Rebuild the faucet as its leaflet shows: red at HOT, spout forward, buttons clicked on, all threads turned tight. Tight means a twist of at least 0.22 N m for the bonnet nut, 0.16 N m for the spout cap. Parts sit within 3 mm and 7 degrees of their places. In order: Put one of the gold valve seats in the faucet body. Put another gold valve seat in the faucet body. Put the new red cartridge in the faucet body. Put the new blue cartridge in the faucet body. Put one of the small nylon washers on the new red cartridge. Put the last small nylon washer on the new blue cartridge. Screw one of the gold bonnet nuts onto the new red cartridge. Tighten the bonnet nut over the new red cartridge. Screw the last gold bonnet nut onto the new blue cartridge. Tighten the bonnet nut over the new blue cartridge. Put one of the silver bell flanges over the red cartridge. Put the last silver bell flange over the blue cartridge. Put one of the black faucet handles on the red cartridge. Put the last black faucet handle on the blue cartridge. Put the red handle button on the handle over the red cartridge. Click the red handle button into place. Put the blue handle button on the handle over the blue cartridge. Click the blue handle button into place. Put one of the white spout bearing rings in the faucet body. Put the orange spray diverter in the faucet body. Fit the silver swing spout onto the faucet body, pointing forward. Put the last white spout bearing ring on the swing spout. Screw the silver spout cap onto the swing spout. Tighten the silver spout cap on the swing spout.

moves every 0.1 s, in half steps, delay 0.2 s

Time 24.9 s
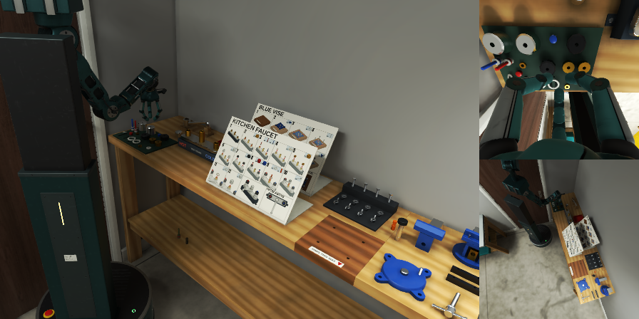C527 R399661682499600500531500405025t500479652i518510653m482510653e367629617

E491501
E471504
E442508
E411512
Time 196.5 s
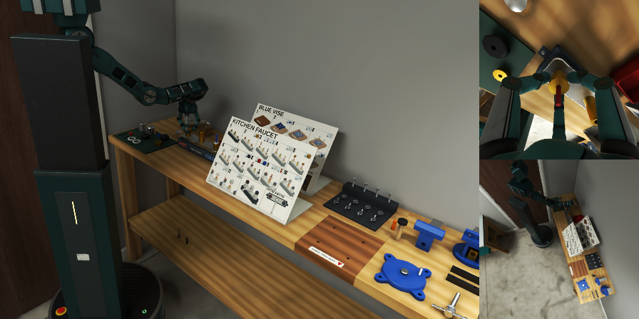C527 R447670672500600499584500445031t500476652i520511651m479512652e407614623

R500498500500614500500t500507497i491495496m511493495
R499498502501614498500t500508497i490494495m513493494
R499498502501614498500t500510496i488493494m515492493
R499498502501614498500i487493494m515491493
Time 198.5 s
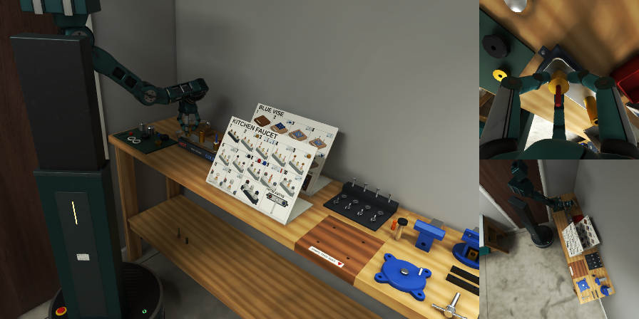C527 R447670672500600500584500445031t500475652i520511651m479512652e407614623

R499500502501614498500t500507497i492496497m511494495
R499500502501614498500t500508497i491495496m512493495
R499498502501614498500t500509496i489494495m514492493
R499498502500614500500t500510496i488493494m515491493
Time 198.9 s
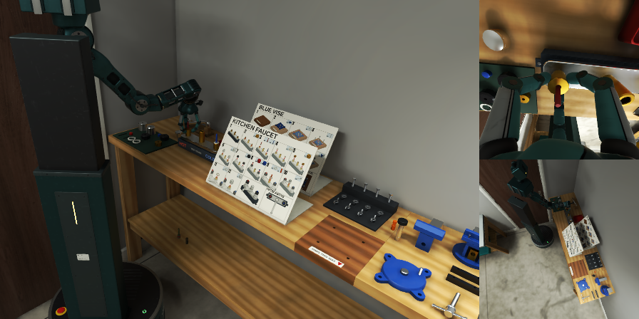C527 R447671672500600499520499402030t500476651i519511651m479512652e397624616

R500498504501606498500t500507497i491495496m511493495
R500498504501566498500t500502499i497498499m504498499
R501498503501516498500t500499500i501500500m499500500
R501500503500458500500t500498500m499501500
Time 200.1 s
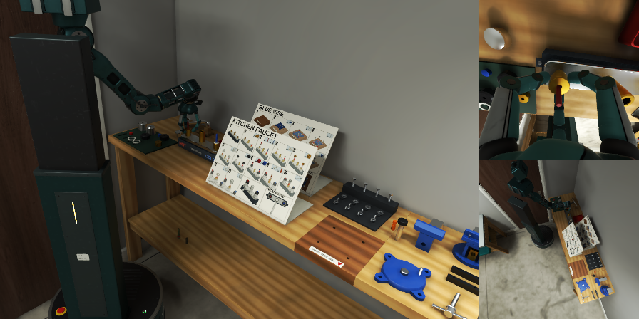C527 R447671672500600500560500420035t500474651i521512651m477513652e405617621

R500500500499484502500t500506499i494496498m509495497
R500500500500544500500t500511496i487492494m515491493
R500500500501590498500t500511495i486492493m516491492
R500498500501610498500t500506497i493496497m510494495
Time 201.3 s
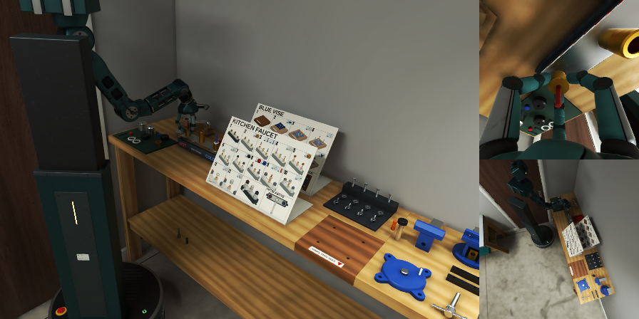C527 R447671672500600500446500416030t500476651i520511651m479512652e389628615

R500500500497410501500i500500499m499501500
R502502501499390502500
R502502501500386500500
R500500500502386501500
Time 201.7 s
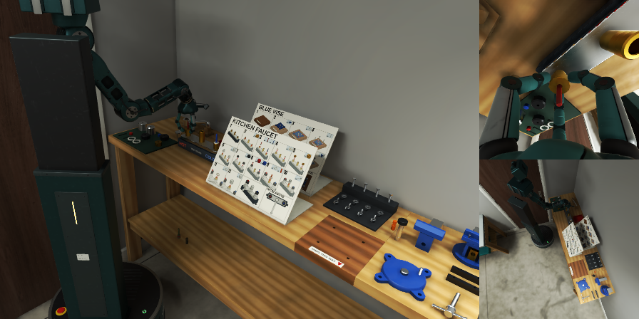C527 R447670672500600499482499402035t500474651i522513651m478513652e394625616

R500500500500386500500
R501500498500386500500
R500498500499394502500t500500501i501500502m502499500
R499498502501434503500i500500501m503498499
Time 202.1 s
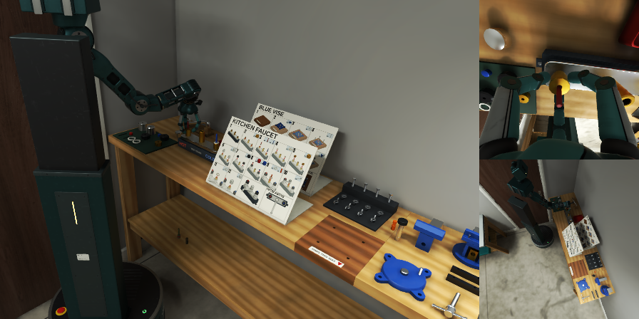C527 R447671672501600500560499420035t500474651i522513651m477513652e405617621

R499500502502484501500t500506498i493496497m509495496
R501502498500544500500t500511496i486492494m516491493
R500500500498588499500t500511495i486492493m516490492
R500498500500610500500t500506498i493496498m511494496
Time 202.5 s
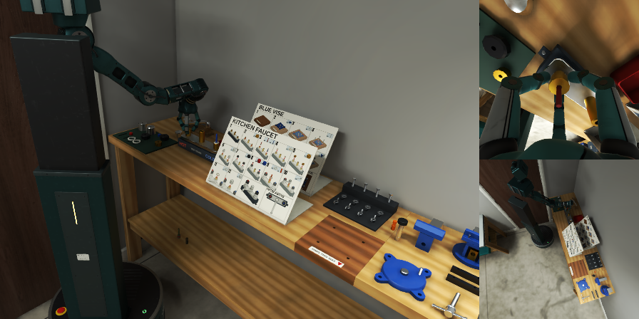C527 R447671672500600500584500445031t500476651i520512651m479512652e407614623

R500498500501614498500i493496497m511494495
R499498502501614498500t500508497i491495496m513493494
R499498502500614500500t500509496i489494495m514491493
R499498502500614500500t500510496i488493494m515491493
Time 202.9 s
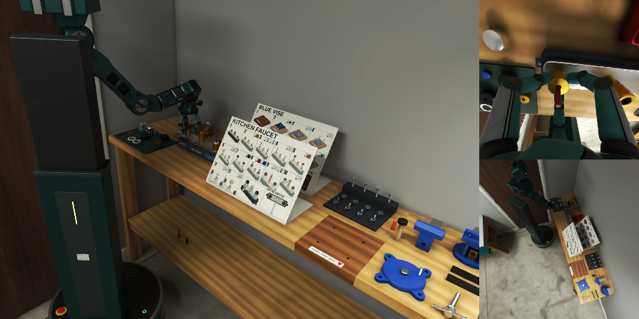C527 R447671672500600499520499402030t500476651i519511651m479512652e397624616

R499498502501606498500
R501498503501568498500
R500498504501526498500
Rt500509496
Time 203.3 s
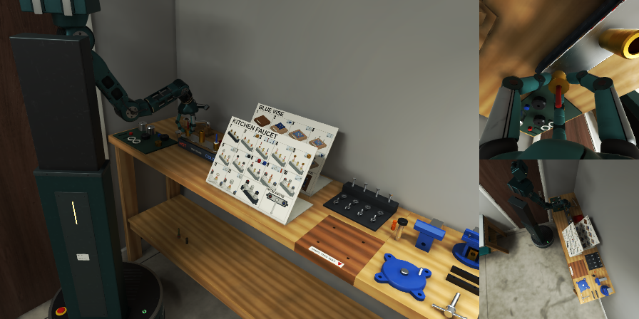C527 R447671672500600500446500416030t500477651i520511651m479512652e389628615

hold
Rt500507497i491495496m511493495
R501498503t500502499i497498499m504498499
R501498503500490500500t500499500i501500500m499500500
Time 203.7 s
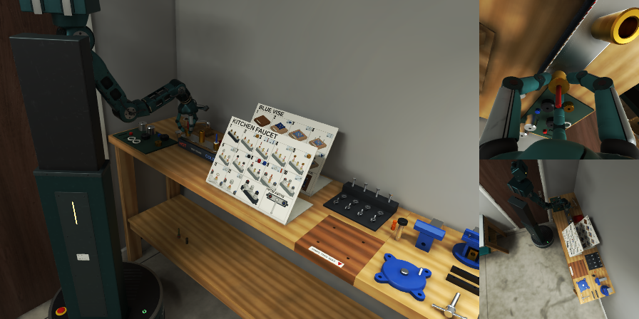C527 R447671672500600500442500419030t500477651i520511651m479512652e388628615

R501498503499452502500t500499500
R499500502499410502500t500498500i501500500m499501500
R500502500499388502500
R501502498500386500500
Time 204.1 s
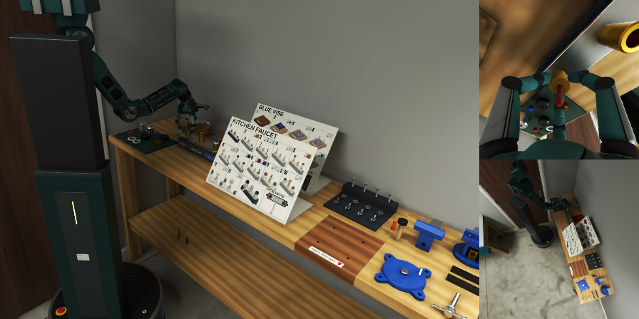C527 R447670672500600500471500404034t500475651i522513652m478513652e392627615

R502500501502386501500
R502500501502386501500i499500499
R500498500500386500500
R500498500500394500500t500500501i500500501
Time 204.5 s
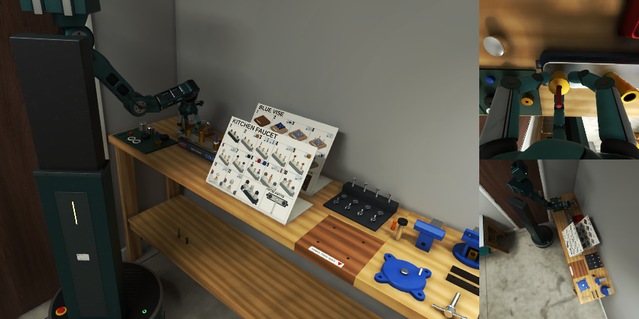C527 R447671672500600500552500414035t500474651i522513651m477513652e402619619

R499498502499434502500i499499500m504498499
R500500500499484502500t500506498i492496497m510494496
R500502500500544500500t500511496i486492494m516491493
R500500500501588498500t500509496i488493495m514492494
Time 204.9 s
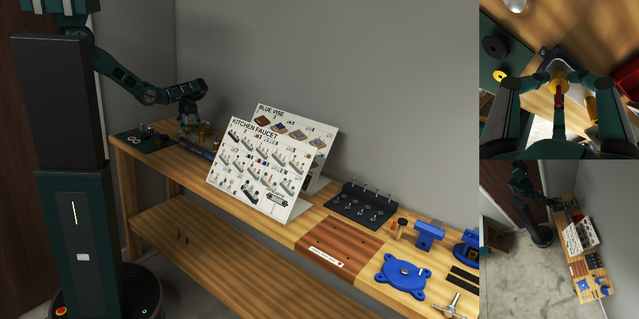C527 R447671672499600499586500448033t500475652i521512651m478513652e409612625

R500498500501610498500t500506497i493496497m511494495
R499498502500614500500t500507497i491495496m512493494
R499500502500614500500t500509497i489494495m513492494
R499498502501614498500t500510496i488493494m515491492
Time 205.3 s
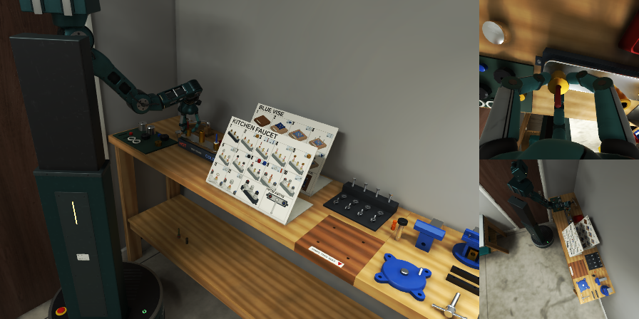C527 R447671672500600499530499405030t500476651i519511651m479512652e399622618

R499498502501614498500
R499498502501606498500m515491493
R500498504501568498500
R500498504501526498500
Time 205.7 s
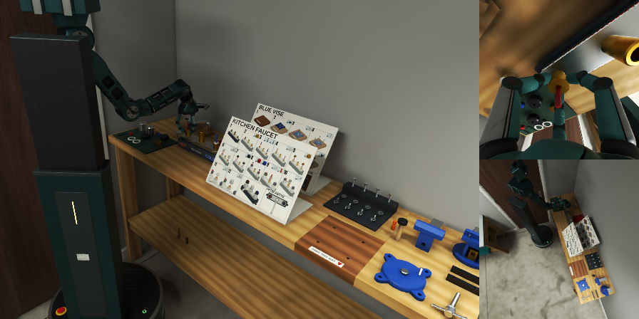C527 R447671671499600500452500412030t500477651i519511651m480512652e390628615

hold
hold
Rt500507498i490494496m511493495
R501498503500490500500t500502500i497498499m504498499
R501498503499452502500t500499500i501500500m499500500
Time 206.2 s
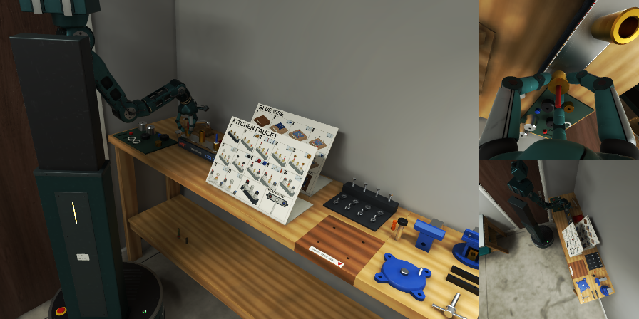C527 R447671672500600501442500419030t500477651i519511651m480512652e388628615

R501500503497410501500t500499500
R502500501500388500500t500499499i500500499m499501499
R500502500502386501500
R500500500500386500500
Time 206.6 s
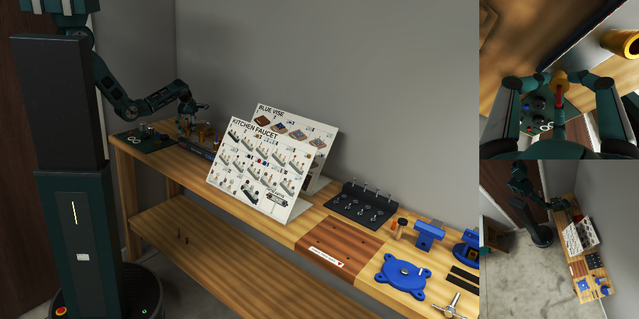C527 R447671672500600499482499402034t500475652i522513652m478513652e394626616

R500500500500386500500
R502500501499386502500m501500500
R502498501499394502500
R499498502502432501500
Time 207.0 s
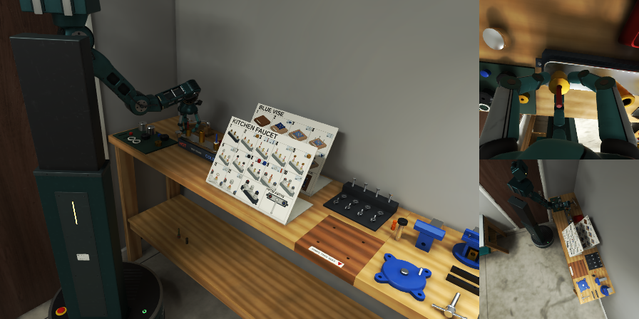C527 R447671672500600500560500420034t500475651i522512651m477513651e405616621

R499498502502474501500t500501500
hold
Rt500499502i501501502m499501501
R500500500t500502502i499499502
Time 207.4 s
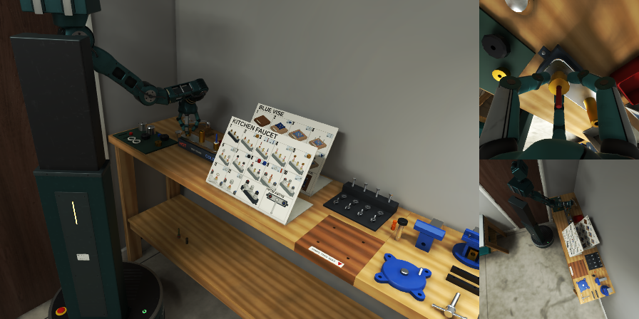C527 R447671672500600500587501451034t500475651i521512651m477513652e409611625

hold
Rt500505500i496498500
Rt500501500i495497500
Rt500502499i499500500m501500500
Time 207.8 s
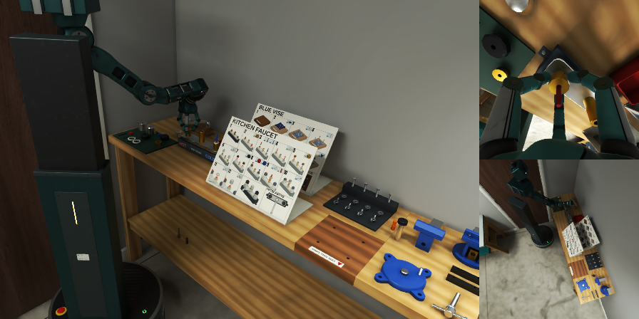C527 R447671672500600500587500451034t500476653i521512653m476514653e409611625

Rt500518492i480489489m521488490
Rt500532481i464479472m537479474
R501500498500506500500t500532481i464479471m536479474
R501500498498538499500t500532480i463478470m536479473
R501498498498570499500t500531481
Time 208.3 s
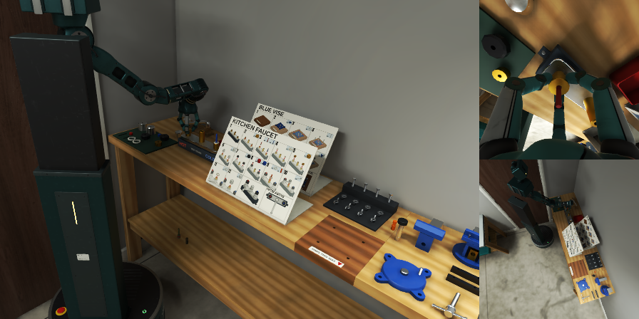C527 R447671672500600500586500449028t500479652i518511652m479512651e409612625

R501498498500588500500t500533479i462478468m538478470
R499498497502592501500t500536476i458476462m542476465
R499498497501594498500t500539472i456474456m544474459
R498498499501594498500
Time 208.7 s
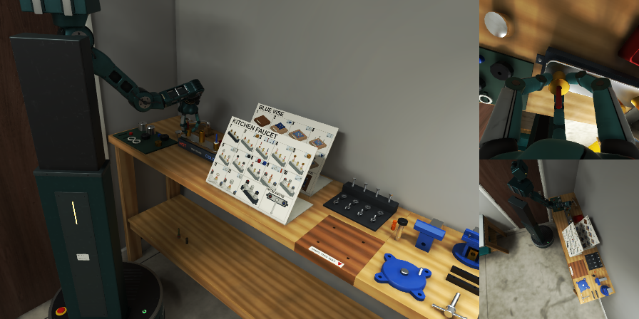C527 R447671672499600500545500411028t500479652i518511651m479512651e402620619

R498498499500594500500
R498498499500596500500
R498498499501596498500
R494498498500590500500t500536474m546473458
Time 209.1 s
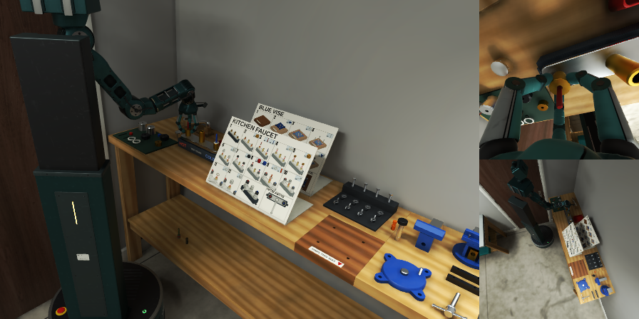C527 R448671672499600500481500402027t500481651i518510651m477513652e393626615

R492498495500560500500t500532477i456475457
R487498494t500531479m550472456
Rt500528479
R482498491
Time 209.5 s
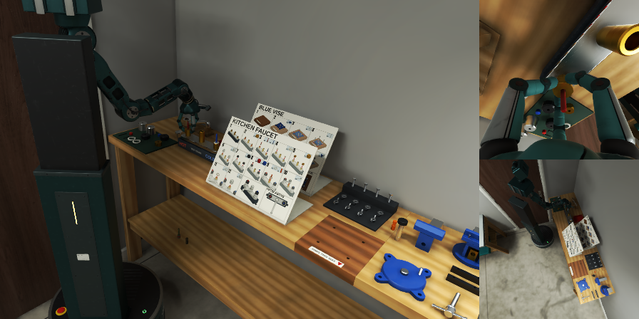C527 R449671673500600501443501418024t500489647i518510651m474515653e390628615

Rt500522486i464479471m542476471
Rt500508496i486492493m516490494
Rt500499500i500500501m500500501
Rt500499500i501500500m499500500
Rt500499499i500500499m499501499
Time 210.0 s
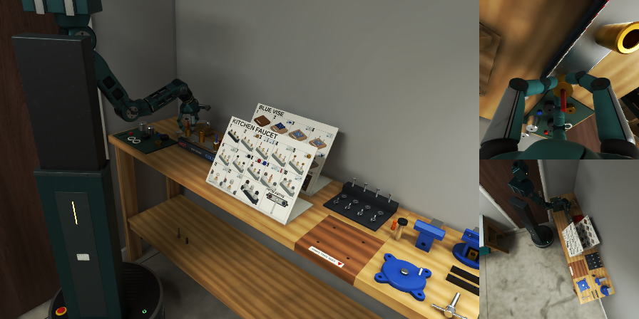C527 R449671673500600501443501418027t500487648i519511652m473515654e389628615

Rt500501498i500500498m498501499
Rt500498499i504502499m496502500
R493504500499500502500t500494501i506503500m498501500
Rt500491502i506504501m501499500
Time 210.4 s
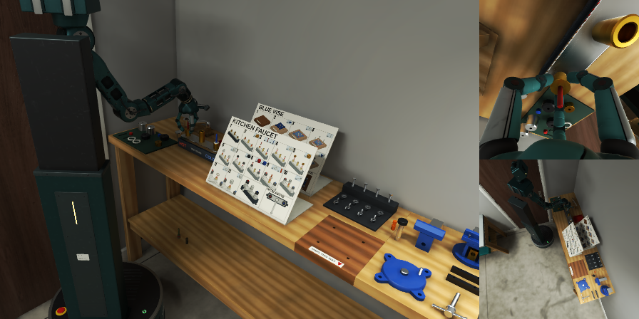C527 R448670672500600501442501418035t500480650i521512652m471516653e389628615

Rt500490503i503502501m503498500
Rt500494502
Rt500498501
hold
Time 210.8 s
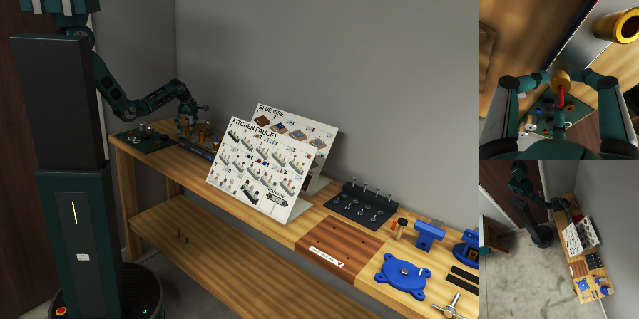C527 R447671672500600500442500418045t500469652i527515653m473516653e389628615

hold
hold
R498500499500456500500
R498500499500410500500
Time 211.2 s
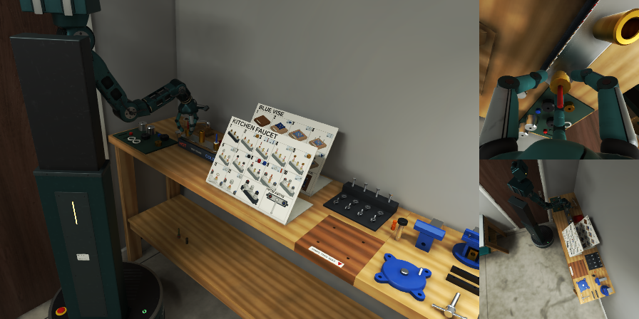C527 R447671672500600500442500418044t500470653i527515653m473515653e389628615

R503498499500390500500
R503500499500398500500
R502500501502434501500
hold
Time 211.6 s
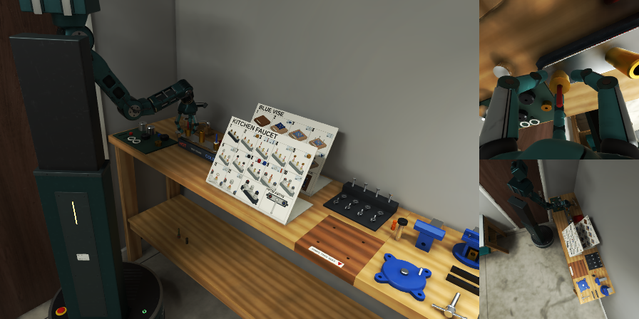C527 R447671672500600500508500400044t500470653i527515653m474515653e396624616

R500498500500496500500
Rt500503500i497498500m503498500
Rt500505500i495497500m505497500
Rt500505500m505497500
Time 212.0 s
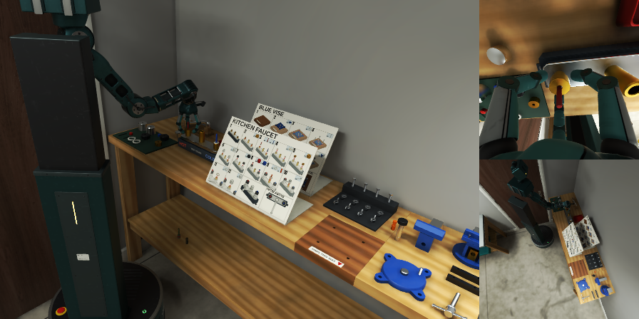C527 R447671672500600500519500402043t500470653i526515653m474515653e398623617

Rt500505500i495497500m505497500
Rt500505500i495497500m501499500
Rt500505500i495497500
Rt500507497i490494495m512493495
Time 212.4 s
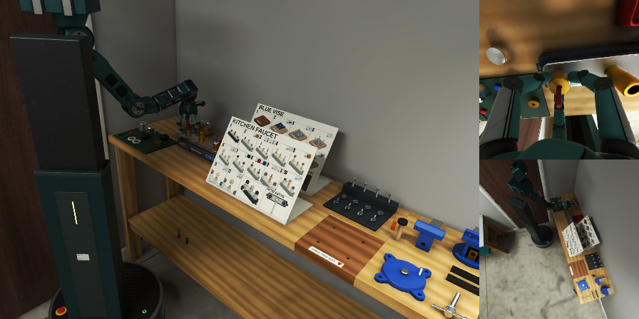C527 R447671672499600500519500402032t500477653i521512653m477513653e398623617

Rt500521489i473485483m529483482
Rt500531481i462478469m540477469
hold
R500498500500504500500t500533478i459477465m542476464
R500498500500530500500t500536475i456475459m545474458
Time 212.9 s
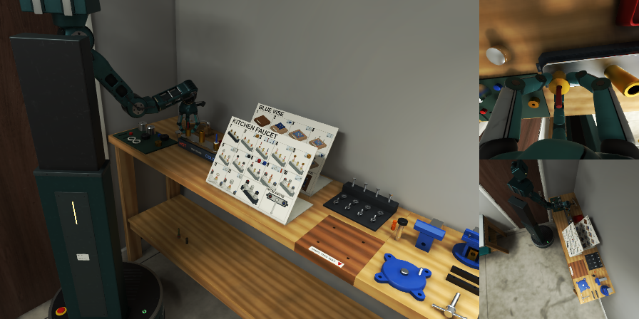C527 R447671672499600500519500402028t500479652i519511652m479512652e398623617

R500498500500556500500t500539471i454474453m548472452
R498498499501570498500t500536475i456475459m545474458
R498498499501576498500t500538472i453473452m548472452
R500498496500578500500t500537473i452473452
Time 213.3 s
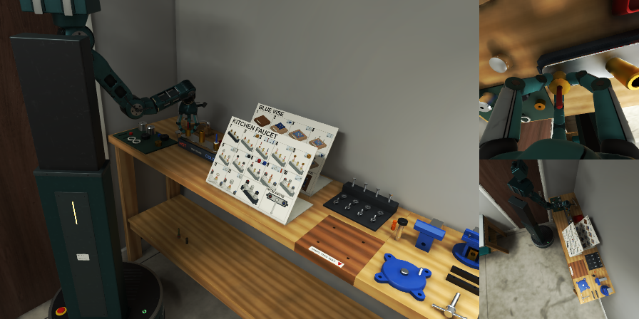C527 R447671672499600500493500400028t500480651i519511652m479512652e393626615

R495498492500572500500t500533476
R491498492500548500500t500530478i453474452
Rt500528478m551470450
hold
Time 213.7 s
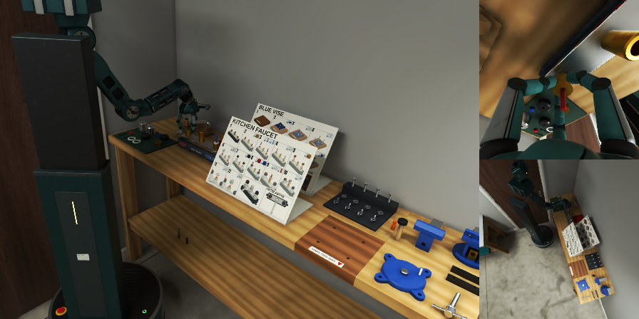C527 R449671674500600501446501416024t500489647i520511652m476514653e389628616

hold
Rt500521486i461478468m544474467
Rt500507496i485491493m518489493
Rt500499500i501500500m501500500
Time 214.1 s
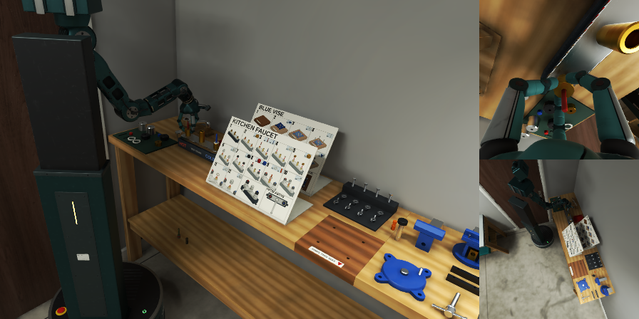C527 R449671673500600501443501418024t500490646i518511652m475515653e389628616

Rt500499500i501501500m500500499
Rt500499499i501501499m500500499
Rt500501498i500500499m498501499
Rt500498499i504502499m496502500
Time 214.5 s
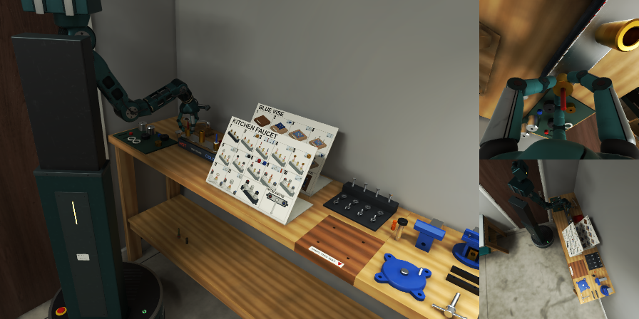C527 R448670673501600501442501418031t500483649i522512653m474515653e389628615

Rt500494501i505503500m498501500
Rt500491503m501500500
Rt500490503
Rt500494502i501500500
